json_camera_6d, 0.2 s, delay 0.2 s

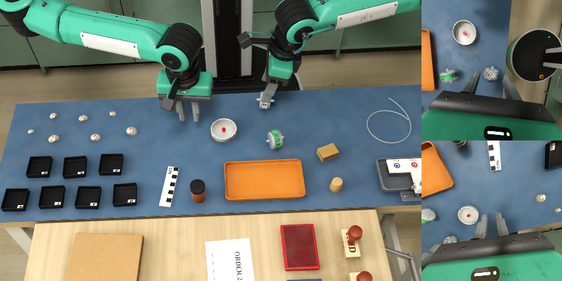R -48 -58 1120, 5 58 81, -99 -6 11, 20. L 131 -124 1160, -19 55 81, 9 -81 57, 53. Camera 948, -5 -58 -81
{"right": {"position": [-0.048, -0.058, 1.120], "rotation": [-0.109, 0.814, -0.570, -0.993, -0.059, 0.106], "gripper": 0.020}, "left": {"position": [0.131, -0.124, 1.160], "rotation": [-0.978, -0.183, -0.101, 0.092, -0.813, 0.575], "gripper": 0.053}}

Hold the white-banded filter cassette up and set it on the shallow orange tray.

{"right": {"position": [-0.048, -0.058, 1.120], "rotation": [-0.109, 0.814, -0.570, -0.993, -0.058, 0.105], "gripper": 0.020}, "left": {"position": [0.131, -0.103, 1.189], "rotation": [-0.972, -0.225, -0.071, 0.145, -0.809, 0.570], "gripper": 0.053}}
